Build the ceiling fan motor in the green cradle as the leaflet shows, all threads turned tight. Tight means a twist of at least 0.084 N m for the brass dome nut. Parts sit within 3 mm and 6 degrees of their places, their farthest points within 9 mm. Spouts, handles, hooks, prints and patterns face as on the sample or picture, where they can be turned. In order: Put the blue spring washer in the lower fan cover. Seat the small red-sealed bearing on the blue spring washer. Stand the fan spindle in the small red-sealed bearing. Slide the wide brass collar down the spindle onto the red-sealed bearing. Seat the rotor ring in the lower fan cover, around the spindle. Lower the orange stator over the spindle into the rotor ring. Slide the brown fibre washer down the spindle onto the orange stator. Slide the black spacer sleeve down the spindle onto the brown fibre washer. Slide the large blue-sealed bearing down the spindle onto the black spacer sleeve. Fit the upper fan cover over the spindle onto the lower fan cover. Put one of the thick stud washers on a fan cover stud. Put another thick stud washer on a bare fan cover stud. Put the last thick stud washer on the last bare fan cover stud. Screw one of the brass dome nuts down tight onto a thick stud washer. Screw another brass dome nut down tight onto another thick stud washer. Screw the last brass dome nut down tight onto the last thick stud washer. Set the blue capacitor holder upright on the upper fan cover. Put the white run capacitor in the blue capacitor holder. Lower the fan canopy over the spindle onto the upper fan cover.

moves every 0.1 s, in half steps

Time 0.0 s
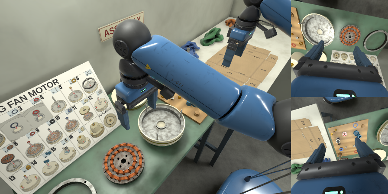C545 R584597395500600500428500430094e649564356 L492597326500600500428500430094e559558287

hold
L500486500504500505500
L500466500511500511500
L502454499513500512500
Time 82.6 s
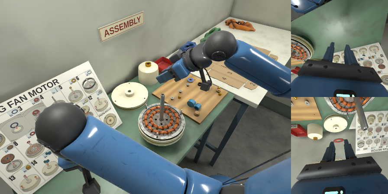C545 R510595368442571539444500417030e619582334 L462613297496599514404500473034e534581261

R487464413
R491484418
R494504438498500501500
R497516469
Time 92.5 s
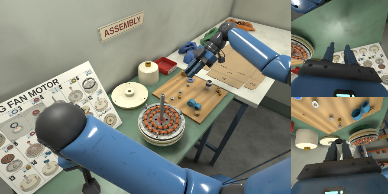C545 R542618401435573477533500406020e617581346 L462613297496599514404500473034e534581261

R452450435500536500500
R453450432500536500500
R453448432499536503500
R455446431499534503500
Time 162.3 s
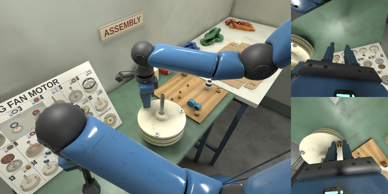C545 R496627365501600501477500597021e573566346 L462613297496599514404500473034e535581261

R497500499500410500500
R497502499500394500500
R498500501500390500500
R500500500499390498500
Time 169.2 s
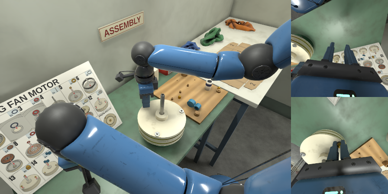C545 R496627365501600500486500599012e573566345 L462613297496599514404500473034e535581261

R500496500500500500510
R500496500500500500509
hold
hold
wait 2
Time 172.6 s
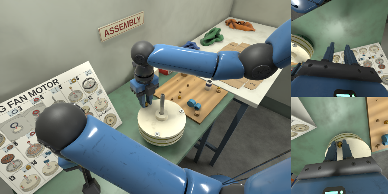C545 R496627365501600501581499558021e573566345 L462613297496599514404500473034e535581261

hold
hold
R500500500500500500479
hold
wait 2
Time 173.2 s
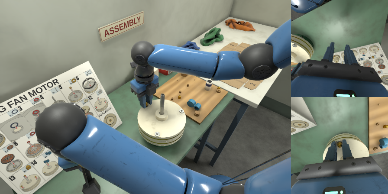C545 R496627365501600501579499562017e573566345 L462613297496599514404500473034e535581261

hold
hold
R499500498500510500500
R499500498501550502500
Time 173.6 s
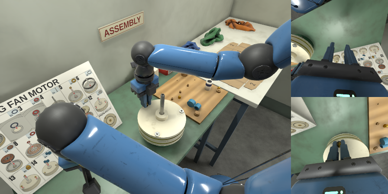C545 R496627365501600501580499559012e573566345 L462613297496599514404500473034e535581261

R499500498501590502500
R499498498500608500500
R499498498500610500500
R499498498501610502500
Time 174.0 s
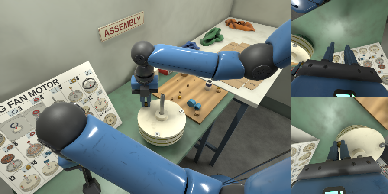C545 R496627365501600501599499488012e573566345 L462613297496599514404500473034e535581261

R499498498501610502500
R499498498501610502500
R499498498501610502500
R499498498501610502500
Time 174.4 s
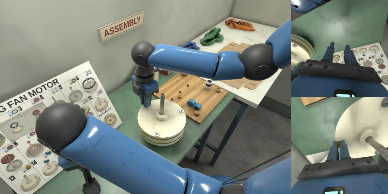C545 R496627365501600501557500418012e573566345 L462613297496599514404500473034e535581261

R499498498501610502500
R499498498501610502500
R499498498501610502500
R499498498501610502500
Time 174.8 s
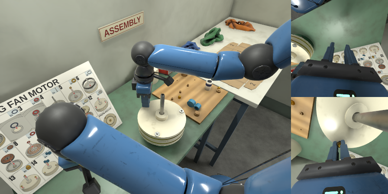C545 R496627365501600501488501401012e573566345 L462613297496599514404500473034e535581261

R499498498501608502500
R499498498501610502500
R499498498501610502500
R499498498501610502500
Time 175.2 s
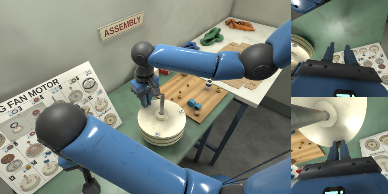C545 R496627365501600501413501452012e573566345 L462613297496599514404500473034e535581261

R500498500501610502500
R500498500501610502500
R500498500501610502500
R499498498501608502500
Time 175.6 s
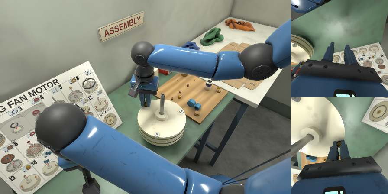C545 R496627365501600501403501522012e573566345 L462613297496599514404500473034e535581261

R499498498501610502500
R499498498501610502500
R500498500501604502500
R500498500503584501500
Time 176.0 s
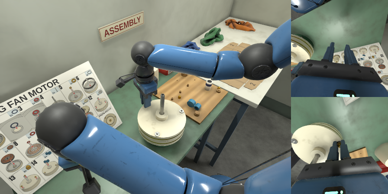C545 R496627365501600500459500591012e573566346 L462613297496599514404500473034e535581261

R500498500503560501500
R499498498501530502500
hold
R500498500500502500500
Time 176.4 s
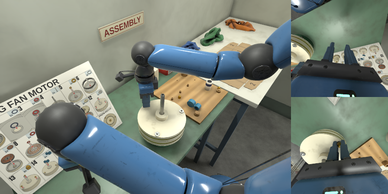C545 R496627365501600501486499599012e573566345 L462613297496599514404500473034e535581261

hold
hold
R500498500500500500510
R499498498500500500509
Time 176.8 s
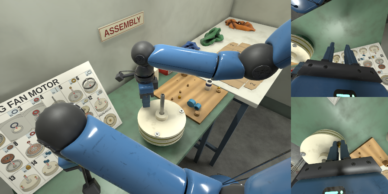C545 R496627365501600500486500599012e573566346 L462613297496599514404500473034e535581261

hold
hold
R500500500500488500500
R501500502500448500500
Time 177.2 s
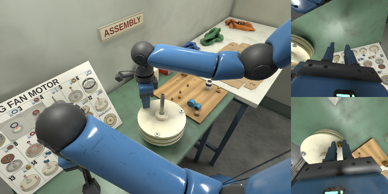C545 R496627365501600501485500599021e573566345 L462613297496599514404500473034e534581261

R503500501500410500500
R502500499500394500500
R500498500499390498500
R500498500499390498500
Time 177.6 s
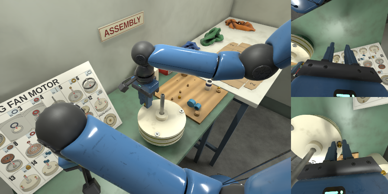C545 R496627365500600501427500568021e573566345 L462613297496599514404500473034e535581261

R500500500500390500500
R500500500500390500500
R500500500499390498500
R502500499499390498500
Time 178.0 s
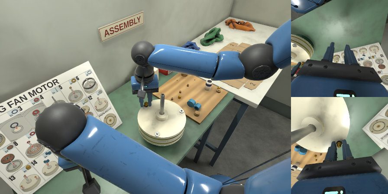C545 R496627365500600501400500491021e573566345 L462613297496599514404500473034e535581261

R502500499499390498500
R500498500500390500500
R500498500500390500500
R500500500499392498500
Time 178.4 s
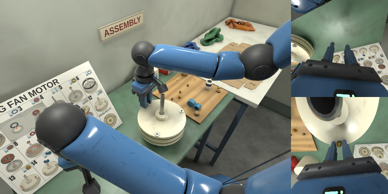C545 R496627365500600501449501414021e573566345 L462613297496599514404500473034e535581261

R500500500499390498500
R500498500500390500500
R502500499500390500500
R500500500499390498500
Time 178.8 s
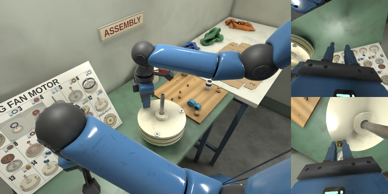C545 R496627365500600501530501404021e573566345 L462613297496599514404500473034e535581261

R500500500499390498500
R500498500500392500500
R502500499500392500500
R500500500499390498500
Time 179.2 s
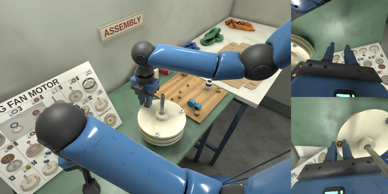C545 R496627365500600501591500457021e573566345 L462613297496599514404500473034e535581261

R500498500499390498500
R500498500500390500500
R500500500500396500500
R500500500500416500500
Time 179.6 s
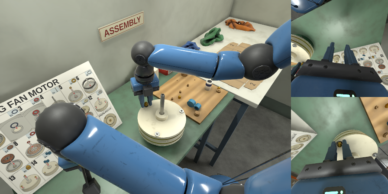C545 R496627365500600501593499537021e573566345 L462613297496599514404500473034e535581261

R500500500500440500500
R502500499500468500500
hold
hold
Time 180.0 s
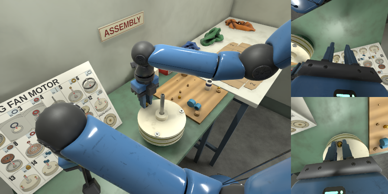C545 R496627365500600501578499562021e573566345 L462613297496599514404500473034e535581261

R500498500500502500479
hold
R500500500500500500500
R500500500
hold
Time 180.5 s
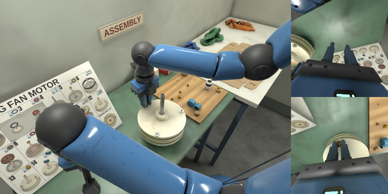C545 R496627365501600501579499562012e573566345 L462613297496599514404500473034e535581261

hold
R500498500500510500500
R500498500500550500500
R500498500501592502500
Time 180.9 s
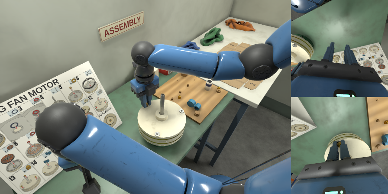C545 R496627365501600501588499548012e573566345 L462613297496599514404500473034e535581261

R500498500501608502500
R500498500501610502500
R500498500500608500500
R499498498500610500500
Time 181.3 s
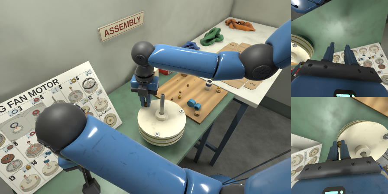C545 R496627365501600501595500468012e573566345 L462613297496599514404500473034e535581261

R500498500501610502500
R500498500501610502500
R500498500501610502500
R500498500501610502500
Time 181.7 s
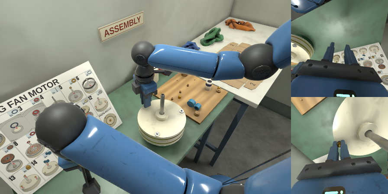C545 R496627365500600501539500408012e573566345 L462613297496599514404500473034e535581261

R500498500501610502500
R499498498500610500500
R499498498500608500500
R499498498501608502500
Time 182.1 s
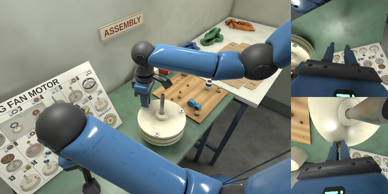C545 R496627365501600500458501409012e573566346 L462613297496599514404500473034e534581261

R500498500501610502500
R500498500501610502500
R500498500503610501500
R499498498501610502500
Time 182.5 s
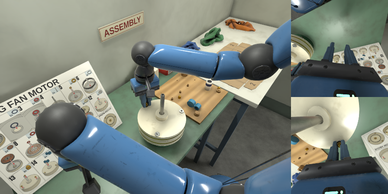C545 R496627365501600501405501470012e573566345 L462613297496599514404500473034e535581261

R499498498501610502500
R499498498501610502500
R499498498501610502500
R499498498501610502500
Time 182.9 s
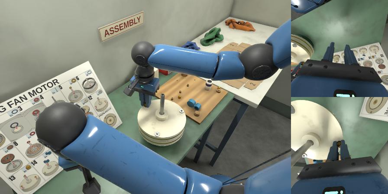C545 R496627365501600501409500542012e573566345 L462613297496599514404500473034e534581261

R499498498501610502500
R499498498501604502500
R499498498501584502500
R499498498501558502500
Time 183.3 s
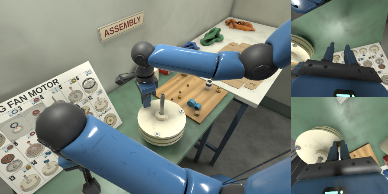C545 R496627365501600501473499596012e573566345 L462613297496599514404500473034e535581261

R499498498500530500500
R499498498500510500500
hold
hold
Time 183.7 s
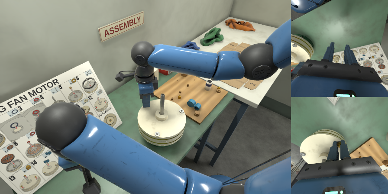C545 R496627365501600501487499599012e573566345 L462613297496599514404500473034e535581261

R499498498500498500510
R499498498500498500509
hold
hold
R500498500500488500500
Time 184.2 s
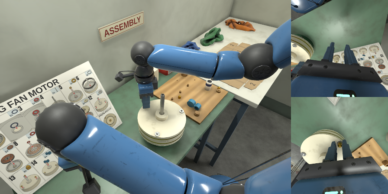C545 R496627365501600501486499599021e573566345 L462613297496599514404500473034e535581261

R501500502500448500500
R503500501500410500500
R503500501500394500500
R500500500499390498500
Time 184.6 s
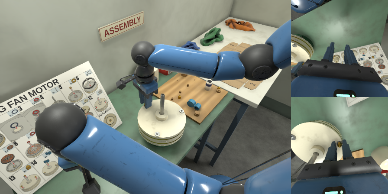C545 R496627365500600501434499575021e573566345 L462613297496599514404500473034e534581261

R500500500499390498500
R500498500499390498500
R500500500499390498500
R500500500499390498500
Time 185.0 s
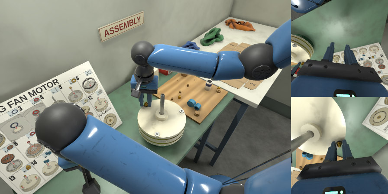C545 R496627365501600501400501501021e573566345 L462613297496599514404500473034e535581261

R502500499500392500500
R502498499498392501500
R500498500499390498500
R500498500499390498500
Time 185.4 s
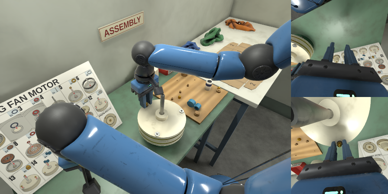C545 R496627365500600501424501435021e573566345 L462613297496599514404500473034e535581261

R499500498499390498500
R500500500500390500500
R500500500500390500500
R502500499499390498500
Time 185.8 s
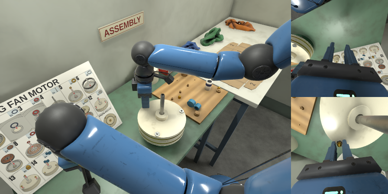C545 R496627365500600501498501400021e573566345 L462613297496599514404500473034e535581261

R500498500499390498500
R500498500500390500500
R500500500500390500500
R500500500499390498500
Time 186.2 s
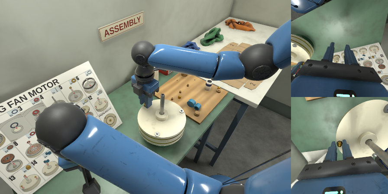C545 R496627365500600501573500432021e573566345 L462613297496599514404500473034e535581261

R500500500499392498500
R502500499500392500500
R502500499500390500500
R500498500500394500500
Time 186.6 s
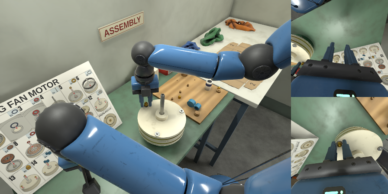C545 R496627365500600501598499519021e573566345 L462613297496599514404500473034e535581261

R500498500500416500500
R500500500500442500500
R500500500500468500500
hold
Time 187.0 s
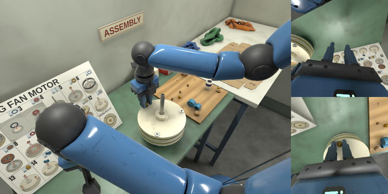C545 R496627365500600501579499562021e573566345 L462613297496599514404500473034e535581261

hold
R500500500500502500479
hold
hold
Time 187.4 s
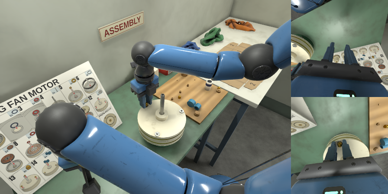C545 R496627365500600501579499562020e573566345 L462613297496599514404500473034e535581261

hold
hold
hold
R499498498500510500500
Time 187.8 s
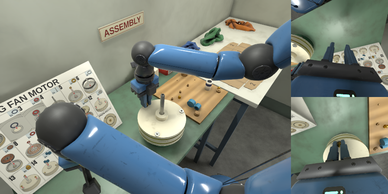C545 R496627365500600501579499561012e573566345 L462613297496599514404500473034e535581261

R499498498500550500500
R499498498500590500500
R499498498501608502500
R499498498501610502500
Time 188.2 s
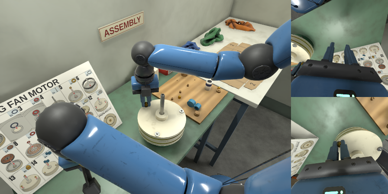C545 R496627365500600501600500498012e573566345 L462613297496599514404500473034e535581261

R499498498501610502500
R499498498501610502500
R499498498501610502500
R499498498501610502500
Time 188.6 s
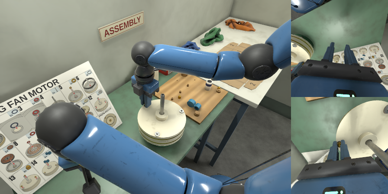C545 R496627365501600501566500425012e573566345 L462613297496599514404500473034e535581261

R499498498501610502500
R499498498501610502500
R499498498501610502500
R497498499501610502500
